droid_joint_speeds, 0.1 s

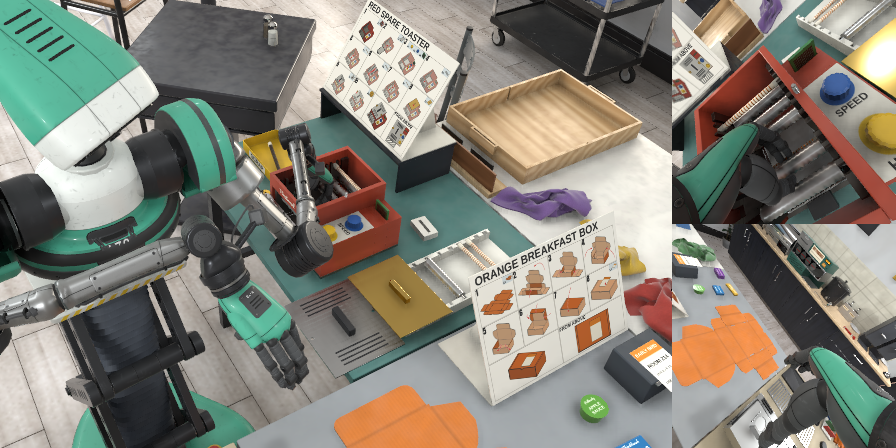R joints 109 16 -82 93 -106 82 -120, 482 87 431, 0 0 -100, 94 34 0, 96, tips 15 -12 123, 21 106 124, 4 106 125, -13 107 122, -28 104 102. L joints 45 21 127 123 -27 -95 -65, -72 549 97, -1 -31 -95, -7 -95 31, 25, tips 15 -28 123, 24 -68 126, 6 -68 126, -10 -43 56, -22 -42 50. Torso joints 313. Base. Camera 1060 -255 1320, -58 45 -68, 58 81 4

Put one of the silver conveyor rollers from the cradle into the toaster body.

[0.00, 0.00, 0.00, 0.00, 0.00, 0.00, 0.00, 0.00, 0.000, 0.000, 0.000, 0.000, 0.000, 0.000, 0.000, 0.000, 0.000, 0.000, 0.000, 0.000, 0.000, 0.000, 0.000, 0.00, 0.08, -0.22, 0.18, -0.16, -0.30, 0.02, 0.68, 0.000, 0.000, 0.000, 0.000, 0.000, 0.000, 0.000, 0.000, 0.000, 0.000, 0.000, 0.000, 0.000, 0.000, 0.000, 0.000, 0.000, 0.000, 0.00]
